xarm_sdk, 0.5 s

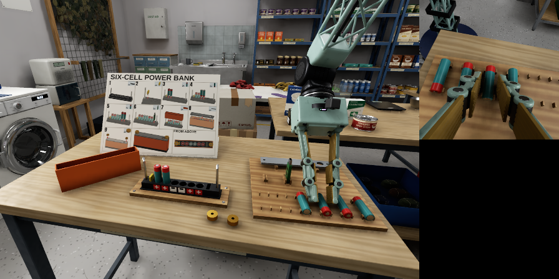R 367 -592 40, -4 67 -74, 100 6 0, 30. Base. Camera 552 -119 363, 17 -90 -40, -98 -19 1
arm.set_servo_cartesian([366.9, -592.2, 39.5, 179.8, -42.3, 93.4])
arm.set_gripper_position(143)
base.move(0.0, 0.0, 0.0)

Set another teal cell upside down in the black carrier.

arm.set_servo_cartesian([366.9, -592.3, 39.6, 179.8, -42.2, 93.4])
arm.set_gripper_position(0)
base.move(-0.1, 0.0, 0.0)
